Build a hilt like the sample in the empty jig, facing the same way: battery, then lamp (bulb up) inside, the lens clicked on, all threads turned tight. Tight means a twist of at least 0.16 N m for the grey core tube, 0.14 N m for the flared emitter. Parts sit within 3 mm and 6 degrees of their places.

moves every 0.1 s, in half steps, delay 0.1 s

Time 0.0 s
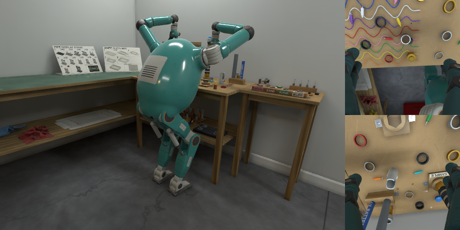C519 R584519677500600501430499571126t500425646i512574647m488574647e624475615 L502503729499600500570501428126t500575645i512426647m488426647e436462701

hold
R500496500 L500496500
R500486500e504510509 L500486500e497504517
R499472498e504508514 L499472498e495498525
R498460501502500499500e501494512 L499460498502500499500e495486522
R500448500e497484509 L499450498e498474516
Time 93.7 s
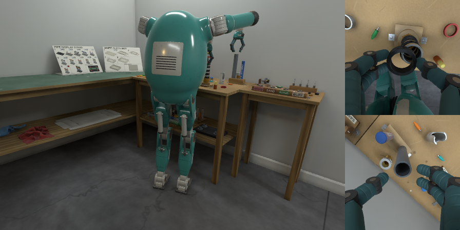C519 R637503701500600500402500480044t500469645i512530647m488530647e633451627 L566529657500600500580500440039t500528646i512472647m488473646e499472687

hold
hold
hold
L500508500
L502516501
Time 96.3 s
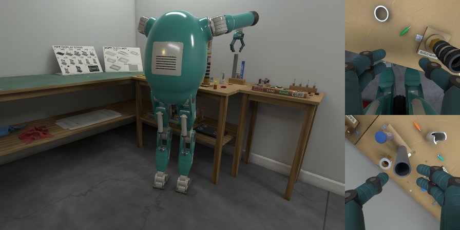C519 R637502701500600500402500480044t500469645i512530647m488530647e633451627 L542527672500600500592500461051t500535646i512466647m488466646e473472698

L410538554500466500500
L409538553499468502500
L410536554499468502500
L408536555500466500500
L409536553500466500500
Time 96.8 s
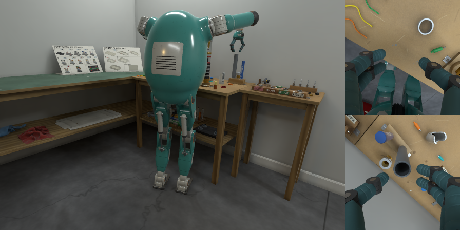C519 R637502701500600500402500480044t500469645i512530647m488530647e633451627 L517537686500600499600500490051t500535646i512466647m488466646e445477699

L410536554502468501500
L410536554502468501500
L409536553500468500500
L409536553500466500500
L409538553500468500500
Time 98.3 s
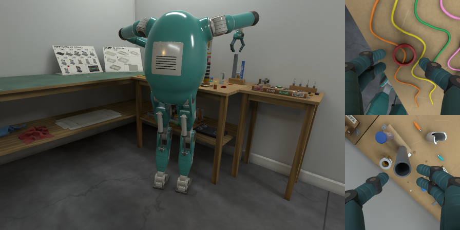C519 R637502701500600500402500480044t500469645i512530647m488530647e633451627 L465563716500600500589500546051t500535646i512466647m488466646e404480682

hold
L503512502
L508524503
L506530502
L502526501
L500516500
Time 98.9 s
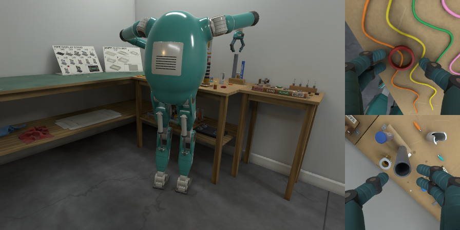C519 R637503701500600500402500480044t500469645i512530647m488530647e633451627 L466568717500600500589500546051t500535646i512466647m488466646e406482683

hold
hold
Lt500495500i500504500m500504500
Li500505500m500510500
Lt500495500
Lt500494500i500505500m500505500
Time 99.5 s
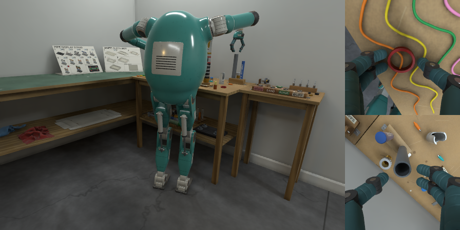C519 R637503701500600500402500480044t500469645i512530647m488530647e633451627 L466569717500600500589500546044t500531646i512469647m488471646e406483683

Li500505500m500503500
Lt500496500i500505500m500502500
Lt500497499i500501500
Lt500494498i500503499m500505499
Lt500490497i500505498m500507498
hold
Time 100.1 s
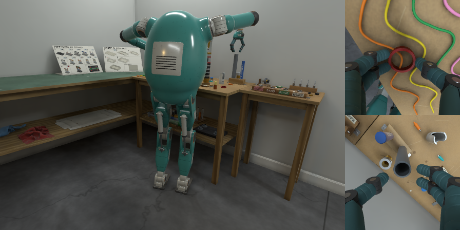C519 R637503701500600500402500480044t500469645i512530647m488530647e633451627 L466569717500600500589500546037t500528646i512473647m488474646e406483683

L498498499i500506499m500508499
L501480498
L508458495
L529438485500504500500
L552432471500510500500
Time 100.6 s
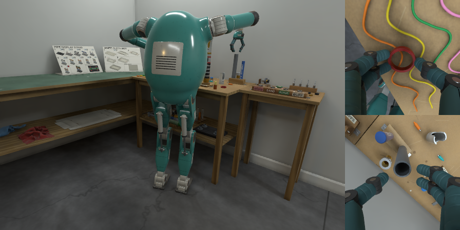C519 R637502701500600500402500480044t500469645i512530647m488530647e633451627 L467565716500600500589500546036t500527645i512473646m488475647e406481683

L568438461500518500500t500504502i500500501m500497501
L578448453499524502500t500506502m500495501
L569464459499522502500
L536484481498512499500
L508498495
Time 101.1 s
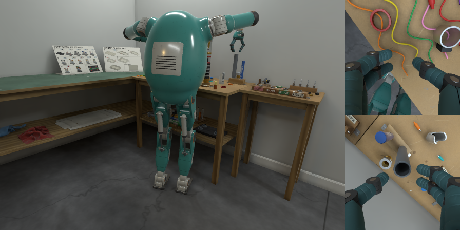C519 R637502701500600500402500480044t500469645i512530647m488530647e633451627 L483550706499600500595501531031t500525645i512476647m488477647e413478688

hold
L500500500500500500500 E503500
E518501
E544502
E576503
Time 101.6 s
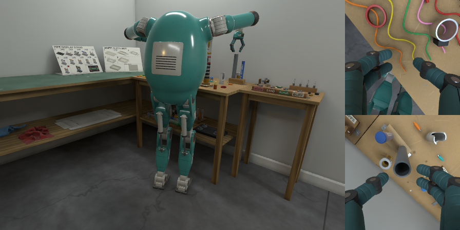C519 R637502701500600500402500480044t500469645i512530647m488530647e633451627 L484550706500600500596500529032t500525645i512476647m488476647e414478689

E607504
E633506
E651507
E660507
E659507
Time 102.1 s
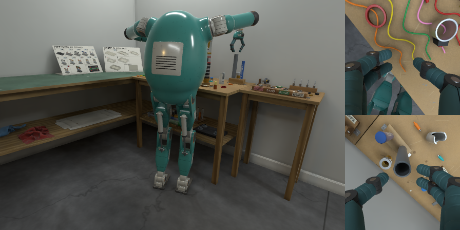C519 R637502701500600500402500480044t500469645i512530647m488530647e633451627 L484550706500600500596500529032t500525645i512476647m488476647e414478689

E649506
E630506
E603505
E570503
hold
